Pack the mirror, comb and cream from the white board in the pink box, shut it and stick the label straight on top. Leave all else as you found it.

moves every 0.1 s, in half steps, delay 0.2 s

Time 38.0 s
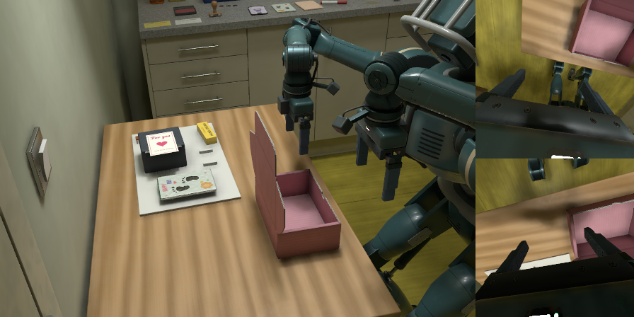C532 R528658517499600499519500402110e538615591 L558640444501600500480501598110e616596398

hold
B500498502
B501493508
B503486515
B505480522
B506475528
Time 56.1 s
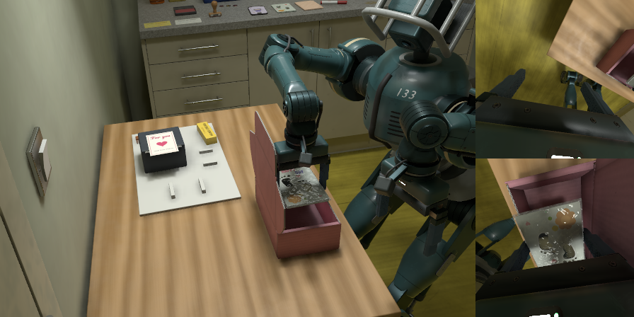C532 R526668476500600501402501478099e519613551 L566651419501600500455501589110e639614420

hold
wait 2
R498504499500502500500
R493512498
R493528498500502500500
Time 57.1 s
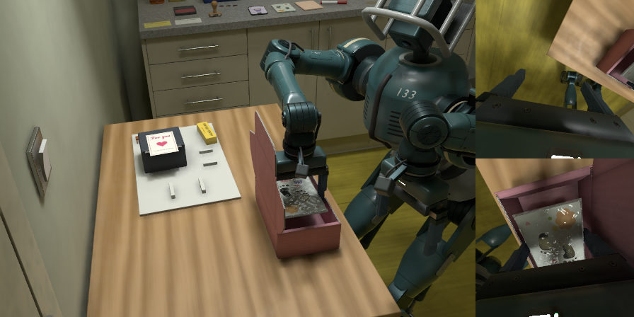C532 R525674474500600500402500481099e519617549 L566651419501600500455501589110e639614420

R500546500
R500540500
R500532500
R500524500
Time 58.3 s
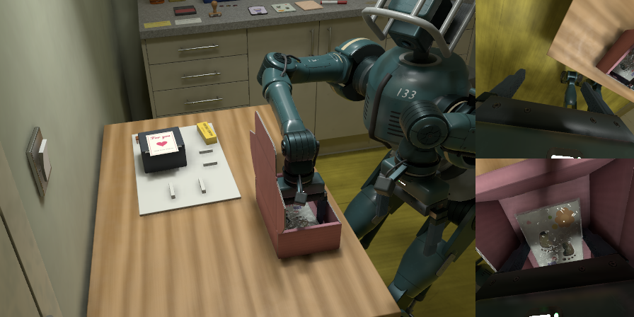C532 R524690474500600500402500481102e517624548 L566651419501600500455501589110e639614420

R500488500
R500474500500500500503
R500458500
R500440500
R499426502500500500493
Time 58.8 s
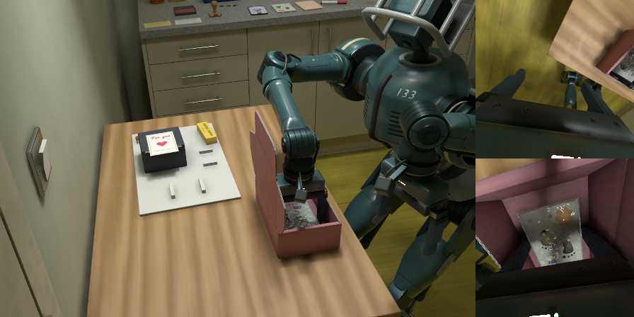C532 R524687474500600500402500481104e517623548 L566651419501600500455501589110e639614420

R498418509500502500500
R499416521500506500493
R501418541498512501500
R500420560498516501493
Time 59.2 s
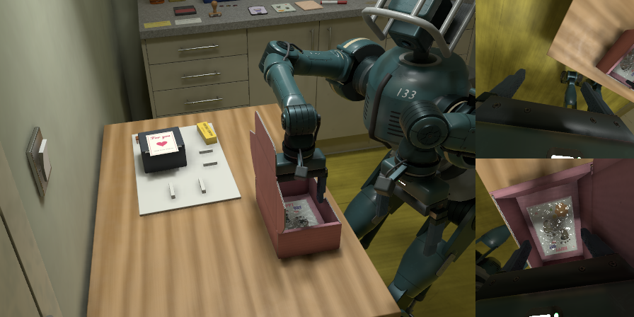C532 R524672475500600500402500482098e519616550 L566651419501600500455501589110e639614420

R500422577498518501500e487444576
R499424587498522501493
R500424593499524502500
R501426595499524502493
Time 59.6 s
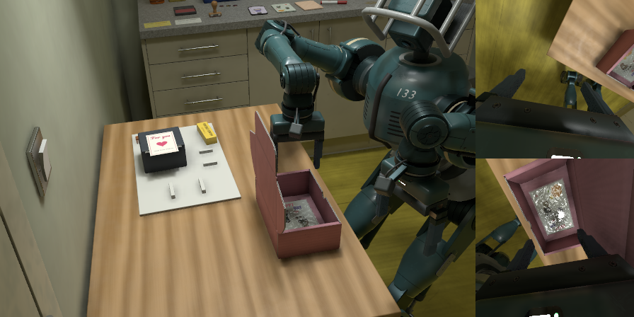C532 R524654487499600498400499492085e517605562 L566651419501600500455500589110e639614420

R499426596498524501500
R499424596498524501493
R499424596498524501500
R498426594498524501493
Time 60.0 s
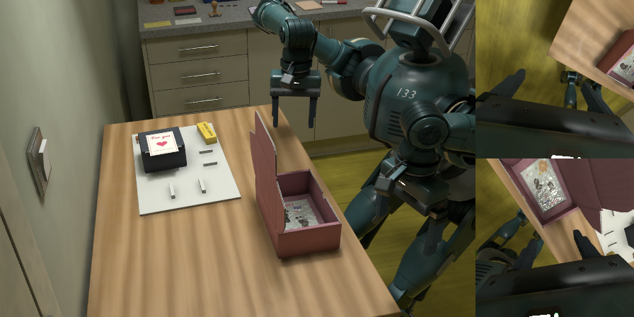C532 R525638508497600496401497510071e516596583 L566651419501600500455500589110e639614420

R490430586499524502500e522480575
R479438574499524502497
R456452551498524501500e515490541
R431468527498524501500e514488521
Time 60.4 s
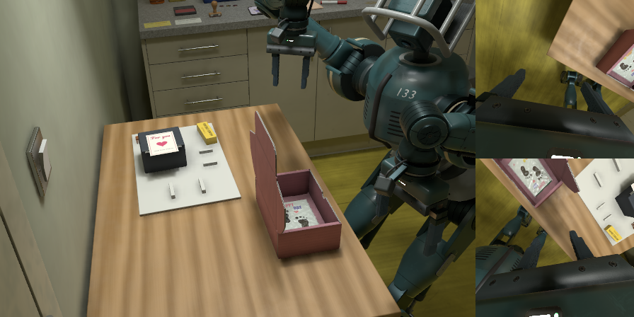C532 R524622528494600494404496528057e519591601 L566651419501600500455500589110e639614420

R406484505499522502500e505494495
R391494488499522502500e492504471
R383502480499524502500e484510457
R381506480497524503500e481512451
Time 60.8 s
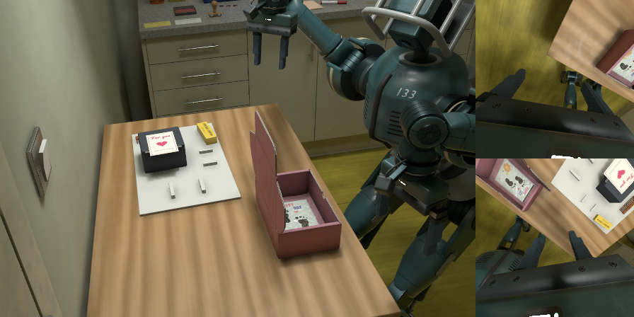C532 R510614535493600493411496545054e521589607 L566651419501600500455501589110e639614420

R388514491497524505500e481516460
R396526505497524505500e481520476
R408544527497522503500
R417558545497522503500
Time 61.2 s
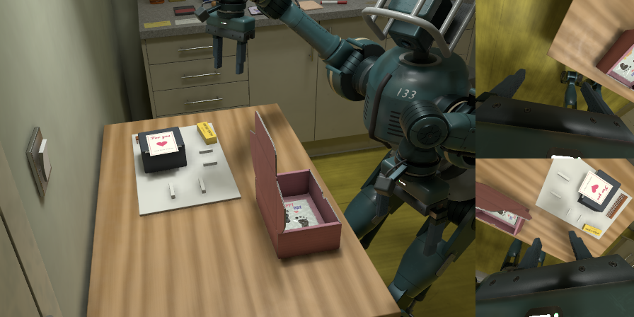C532 R485615532490599493420496560054e518592597 L566651419501600500455501589110e639614420

R425568560497524503500
R431574566497524503500
R434574570499524502500
R434574570499524502500
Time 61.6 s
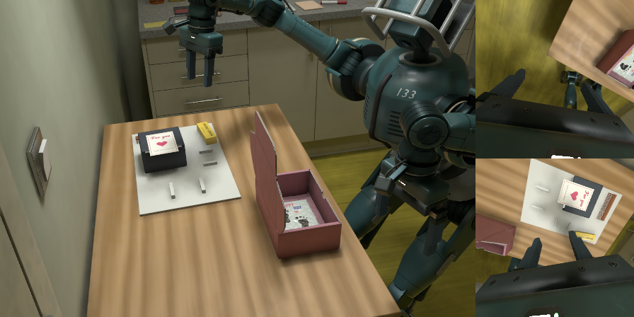C532 R466627541488599493432497573054e513599602 L566651419501600500455501589110e639614420

R436574569497522503500
R434576570497522503500
R434574570499524502500
R434574570499524502500
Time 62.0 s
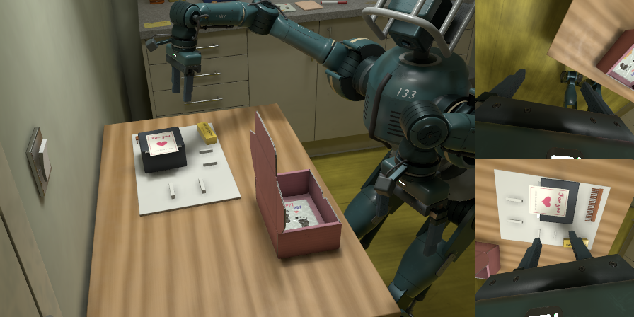C532 R452643556485599493446498584054e510608612 L566651419501600500455500589110e639614420

R434574570497524503500
R435572567497522503500
R442566561499520502500
R451554550499518502500
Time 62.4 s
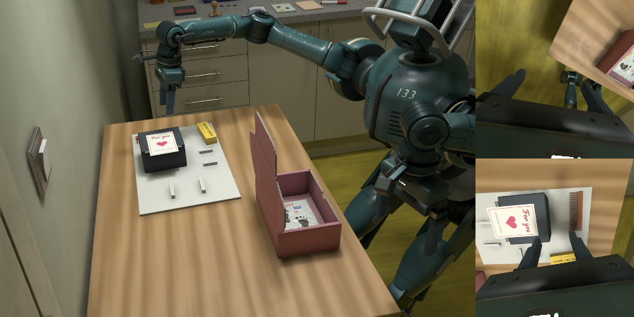C532 R437659571482598494462499593054e507617617 L566651419501600500455500589110e639614420

R466538536499512502500
R479524522499508502500
R491510511
R497502503
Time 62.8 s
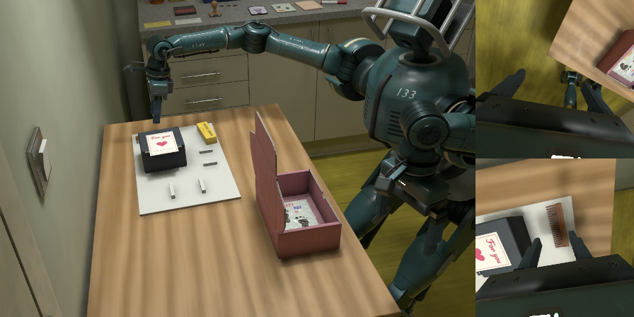C532 R426672582481598495475500597054e505623616 L566651419501600500455501589110e639614420

hold
hold
R499508498
R499518498
R501532498500498500500
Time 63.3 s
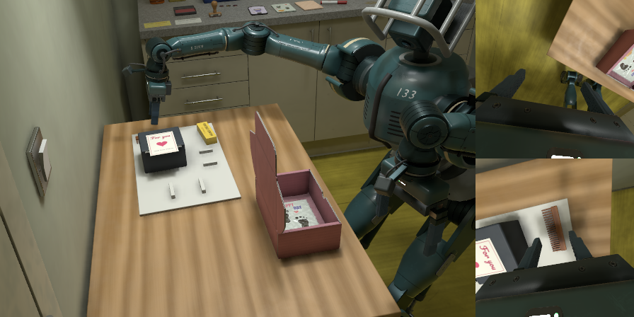C532 R425673583480598495476500597054e505624616 L566651419501600500455501589110e639614420

R501544498
R499546498500498500500
R498544499
R497536497500498500500
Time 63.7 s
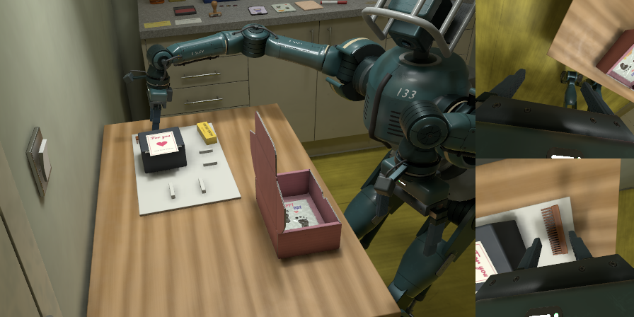C532 R425679583480598495476500597054e504627617 L566651419501600500455501589110e639614420

R498530499
R499520498
R500512500
R498506501
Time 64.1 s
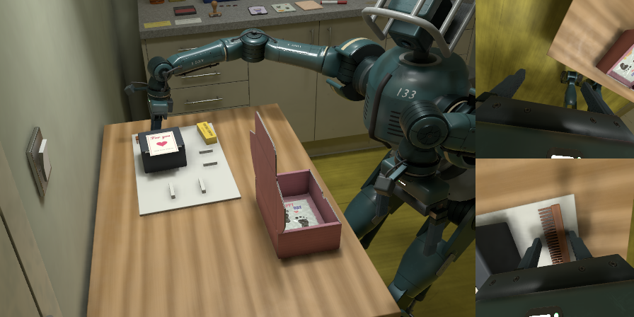C532 R424688582480598495474500597054e503630616 L566651419501600500455501589110e639614420

hold
hold
R498506501502500499495
hold
R498506501501500502495
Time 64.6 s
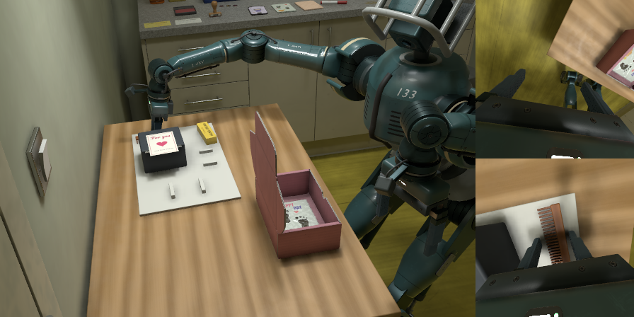C532 R424688582480598494474501597054e503631616 L566651419501600500455500589110e639614420

R499506502501502502495
hold
R497506505502500499495
hold
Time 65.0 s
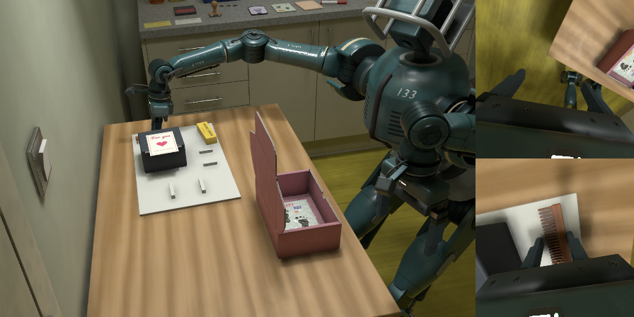C532 R424688582480598494474501597045e503631616 L567651419501600500455500589110e639614420

R499506502502500499495
hold
R499506502502500499495
R499506504502500499504
hold
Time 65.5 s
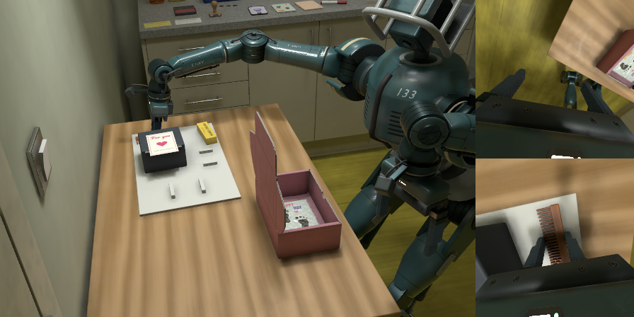C532 R424688582480598494474501597039e503631616 L566651419501600500455500589110e639614420

hold
R499502502
R499494502
R502476499
R508454492501498502500
R521436480500492500500e510464508
R533424468500488500500
